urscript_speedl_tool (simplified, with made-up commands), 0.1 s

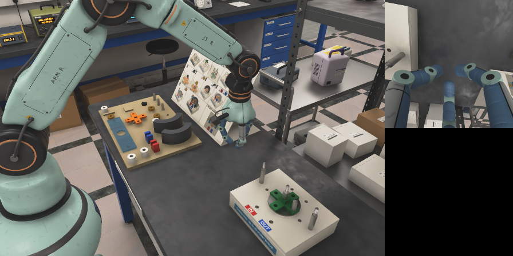R 118 544 699, 1 100 0, -15 0 99, 22, tips 0 -19 146, 16 9 147, -16 10 146. Base. Camera 691, -2 58 82, 100 3 0

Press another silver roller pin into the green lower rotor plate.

speedl(in_tool([0.104, 0.213, 0.031, -0.02, 0.01, 0.11]), a=5)
rq_move(217)
set_thumb([0.000, 0.000, 0.000])
set_index([0.000, 0.000, 0.000])
set_middle([0.000, 0.000, 0.000])
set_base([0.000, 0.000, 0.00])
